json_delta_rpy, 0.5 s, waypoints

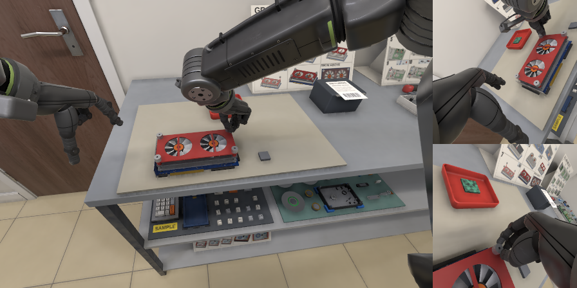R 510 -101 64, 0 0 -100, 58 -81 0, 0, tips 6 35 102, 19 49 104, 5 44 105, -9 36 47, -18 35 43. L 398 160 165, 0 0 -100, -91 42 0, 81, tips 13 11 103, 20 -89 104, 5 -90 105, -8 -34 55, -18 -32 50. Base. Camera 132 -12 386, 70 -10 -70, -14 -99 0

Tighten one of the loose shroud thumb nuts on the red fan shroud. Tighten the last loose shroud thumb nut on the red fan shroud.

{"right": {"position": {"x": 2.1, "y": 3.4, "z": 0.9}, "rotation": {"roll": 0.1, "pitch": -0.1, "yaw": -0.1}, "grip": 0.40, "thumb": {"thumb_x": 8.9, "thumb_y": -19.5, "thumb_z": 1.8}, "index": {"index_x": 0.9, "index_y": 10.8, "index_z": 1.1}, "middle": {"middle_x": 0.3, "middle_y": 17.1, "middle_z": -0.4}, "ring": {"ring_x": 0.1, "ring_y": -1.5, "ring_z": 7.3}, "little": {"little_x": 1.1, "little_y": -1.4, "little_z": 6.8}}, "left": {"position": {"x": 0.9, "y": 1.3, "z": -0.6}, "thumb": {"thumb_x": 0.0, "thumb_y": 0.3, "thumb_z": 0.3}, "index": {"index_x": 0.0, "index_y": -0.2, "index_z": 0.0}, "middle": {"middle_x": 0.0, "middle_y": -0.2, "middle_z": 0.0}, "ring": {"ring_x": -0.1, "ring_y": -0.1, "ring_z": -0.8}, "little": {"little_x": 0.2, "little_y": 0.0, "little_z": 0.0}}, "base": {"forward": 0.0, "left": -0.1, "turn_left": 0.0}}
